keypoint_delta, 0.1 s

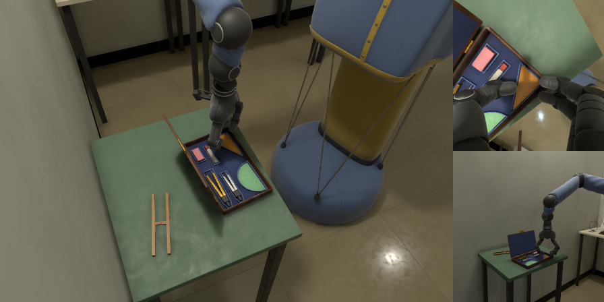R 9 816 707, 0 100 4, 38 -4 92, 37, tips 0 -31 159, 15 29 160, -15 29 160. Camera 844, 2 78 62, 100 -2 0

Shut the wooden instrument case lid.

R497487492501501508497501496t500506500i500495500m500495500
